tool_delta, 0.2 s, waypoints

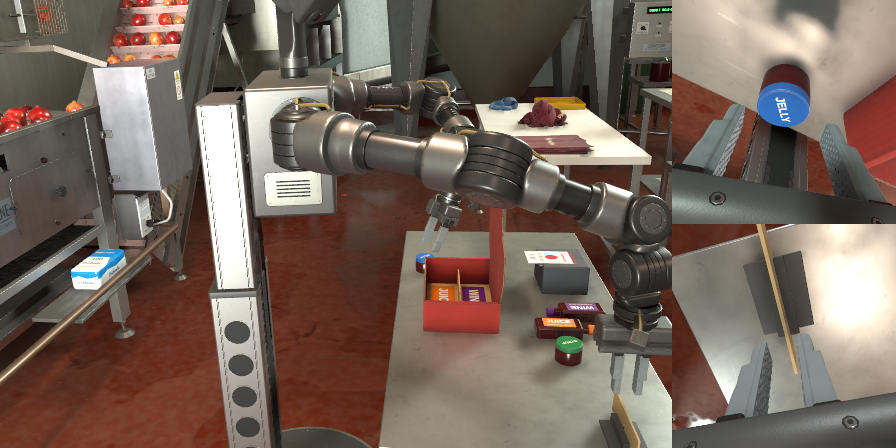R 456 619 874, 0 100 0, -99 0 16, 22. L 231 625 1560, -37 93 -8, 20 0 -98, 64. Base. Camera 705, -1 34 94, 100 4 0

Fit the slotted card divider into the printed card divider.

R500500499500500501500 L500500499500500502500 B500500500
